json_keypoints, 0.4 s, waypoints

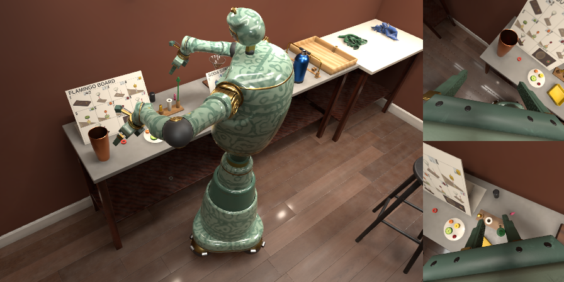R 517 -217 279, 48 4 -88, 14 -99 3, 38. L 404 389 327, 55 -5 -83, -8 -100 0, 110. Base. Camera -290 1182 1289, 26 -67 -69, -91 -41 6
{"right": {"points": [459.3, -222.3, 384.1, 513.0, -188.5, 278.1, 521.0, -246.3, 279.9]}, "left": {"points": [337.8, 394.8, 426.5, 399.0, 324.4, 327.0, 409.6, 453.9, 326.7]}, "base": [0.0, 0.0, 0.000]}

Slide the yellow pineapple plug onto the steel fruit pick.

{"right": {"points": [474.1, -77.4, 324.7, 520.0, -48.9, 213.7, 530.1, -106.2, 218.5]}, "left": {"points": [337.9, 395.2, 426.3, 399.1, 324.6, 326.8, 409.7, 454.2, 326.4]}, "base": [0.2, 0.2, 0.000]}
